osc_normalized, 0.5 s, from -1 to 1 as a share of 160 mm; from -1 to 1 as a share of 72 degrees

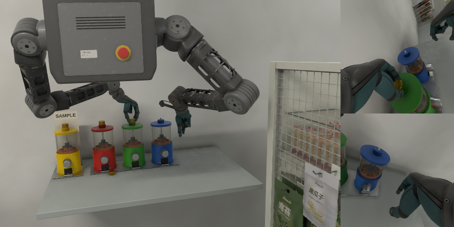R 370 -316 198, 0 1 -100, 91 -42 -1, 26, tips 16 19 124, 16 76 126, 6 44 74, -10 40 66. L 511 -72 252, 0 0 -100, -61 79 0, 22, tips 16 -30 124, 23 -67 125, 6 -66 124, -10 -42 57. Base. Camera -1067 -79 572, 97 -12 -19, -13 -99 -3

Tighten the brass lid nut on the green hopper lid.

[0.000, 0.000, 0.000, 0.000, 0.000, 0.000, 0.46, 0.000, 0.000, 0.000, 0.000, 0.000, 0.000, 0.000, 0.000, 0.000, 0.000, 0.000, 0.000, 0.002, 0.000, 0.000, 0.000, -0.001, -0.038, 0.85, -0.012, 0.013, 0.006, 0.003, -0.010, 0.002, 0.000, -0.005, 0.001, 0.000, 0.000, 0.000, 0.000, 0.000, 0.000]
